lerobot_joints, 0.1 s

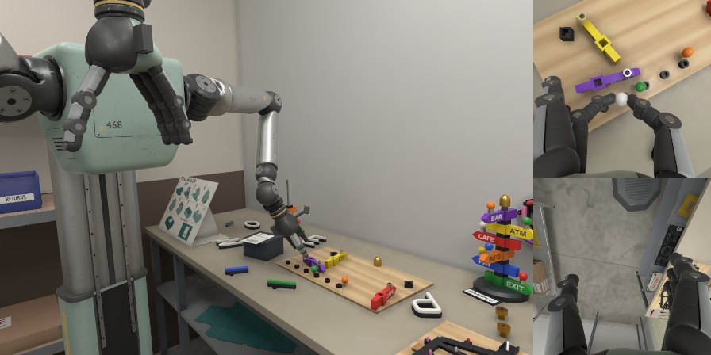R joints -37 142 61 118 -77 38 74, 443 -196 486, 0 0 -100, 0 100 0, 126, tips 0 -75 145, 23 74 147, 0 74 147, -23 74 147. L joints 39 95 -113 126 11 -51 -152, 256 500 79, 37 33 -87, 66 -75 -1, 13, tips 0 15 144, 23 -89 140, 0 -15 146, -23 -86 141. Torso joints 935. Base. Camera 880 -448 485, -63 77 -13, 78 63 -4
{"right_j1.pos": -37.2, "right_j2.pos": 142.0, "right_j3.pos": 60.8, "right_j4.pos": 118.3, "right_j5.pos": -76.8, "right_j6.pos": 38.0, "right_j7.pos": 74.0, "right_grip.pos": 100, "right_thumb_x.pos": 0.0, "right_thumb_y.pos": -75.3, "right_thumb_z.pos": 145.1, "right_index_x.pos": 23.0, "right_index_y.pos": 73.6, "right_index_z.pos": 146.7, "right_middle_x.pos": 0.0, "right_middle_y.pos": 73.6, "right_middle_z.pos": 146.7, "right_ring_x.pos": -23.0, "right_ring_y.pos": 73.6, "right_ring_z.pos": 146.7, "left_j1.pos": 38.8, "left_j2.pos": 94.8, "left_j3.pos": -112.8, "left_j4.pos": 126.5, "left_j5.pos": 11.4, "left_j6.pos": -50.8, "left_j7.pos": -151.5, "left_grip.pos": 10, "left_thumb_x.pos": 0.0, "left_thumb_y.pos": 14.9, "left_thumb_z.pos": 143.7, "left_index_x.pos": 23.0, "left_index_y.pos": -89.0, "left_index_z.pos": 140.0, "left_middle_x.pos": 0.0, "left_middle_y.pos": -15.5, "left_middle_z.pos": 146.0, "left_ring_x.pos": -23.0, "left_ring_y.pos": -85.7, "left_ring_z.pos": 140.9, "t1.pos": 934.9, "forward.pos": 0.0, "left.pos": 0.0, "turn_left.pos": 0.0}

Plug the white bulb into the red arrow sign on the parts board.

{"right_j1.pos": -37.3, "right_j2.pos": 142.1, "right_j3.pos": 60.7, "right_j4.pos": 118.0, "right_j5.pos": -76.8, "right_j6.pos": 38.0, "right_j7.pos": 73.9, "right_grip.pos": 100, "right_thumb_x.pos": 0.0, "right_thumb_y.pos": -75.3, "right_thumb_z.pos": 145.1, "right_index_x.pos": 23.0, "right_index_y.pos": 73.6, "right_index_z.pos": 146.8, "right_middle_x.pos": 0.0, "right_middle_y.pos": 73.6, "right_middle_z.pos": 146.8, "right_ring_x.pos": -23.0, "right_ring_y.pos": 73.6, "right_ring_z.pos": 146.8, "left_j1.pos": 43.5, "left_j2.pos": 93.0, "left_j3.pos": -107.4, "left_j4.pos": 126.6, "left_j5.pos": -7.2, "left_j6.pos": -54.8, "left_j7.pos": -135.7, "left_grip.pos": 0, "left_thumb_x.pos": 0.0, "left_thumb_y.pos": -15.7, "left_thumb_z.pos": 125.6, "left_index_x.pos": 23.0, "left_index_y.pos": -88.4, "left_index_z.pos": 140.3, "left_middle_x.pos": 0.0, "left_middle_y.pos": 30.4, "left_middle_z.pos": 113.3, "left_ring_x.pos": -23.0, "left_ring_y.pos": -79.2, "left_ring_z.pos": 143.9, "t1.pos": 934.7, "forward.pos": 0.0, "left.pos": 0.0, "turn_left.pos": 0.0}
